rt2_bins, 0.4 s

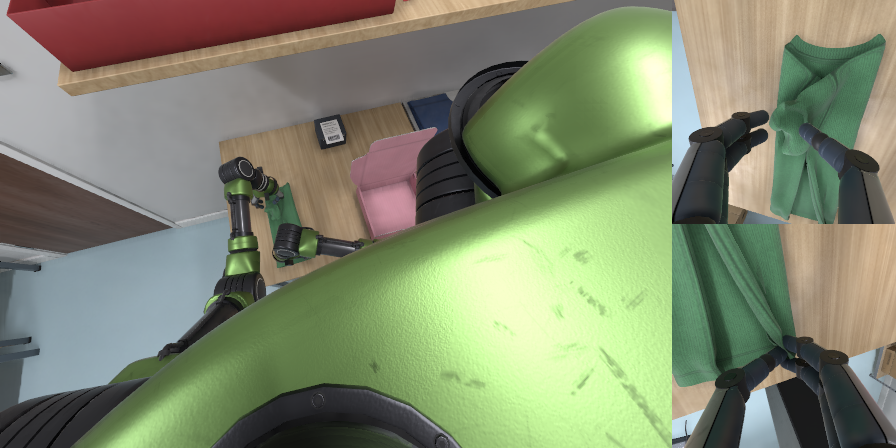R 270 -15 837, -11 -32 -94, -32 -89 34, 0, tips 0 -5 146, 12 5 148, -12 2 146. L 516 -9 865, 7 19 -98, -33 -92 -20, 33, tips 0 25 145, 12 -25 146, -12 -25 146. Base. Camera 76 -30 1670, 26 -18 -95, -56 -83 0

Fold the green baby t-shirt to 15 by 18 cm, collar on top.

0 128 128 128 128 128 128 255 128 128 128 128 128 128 128 128 128 129 138 129 77 146 126 181 128 128 128 128 128 128 128 128 128 128 128 128
